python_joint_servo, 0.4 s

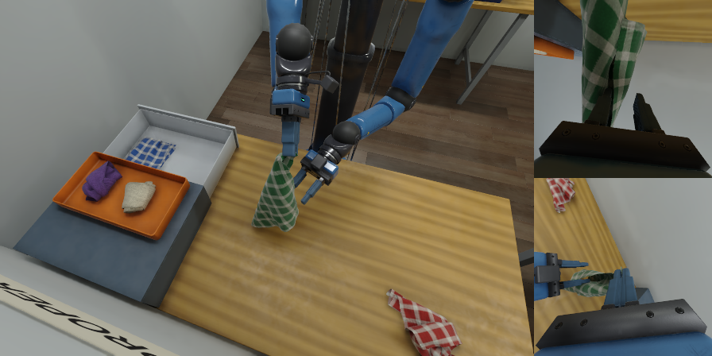R joints -22 24 133 -4 -106 117, 560 -36 428, 73 22 -64, 68 -23 69, 2. L joints -27 -6 113 -9 -34 9, 560 -7 250, 89 -36 -28, 37 93 0, 40. Torso joints 750. Base. Camera 909 60 885, -49 -22 -84, -35 94 -4
right.servo_j([-0.389, 0.413, 2.313, -0.073, -1.854, 2.045])
right.gripper.move(0.002)
left.servo_j([-0.471, -0.097, 1.979, -0.157, -0.596, 0.156])
left.gripper.move(0.040)
torso.move(0.750)
base.move(0.000, 0.000, 0.000)

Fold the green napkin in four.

right.gripper.move(0.003)
left.servo_j([-0.538, -0.112, 1.896, -0.463, -0.571, 0.474])
left.gripper.move(0.039)
base.move(0.000, 0.000, 0.001)
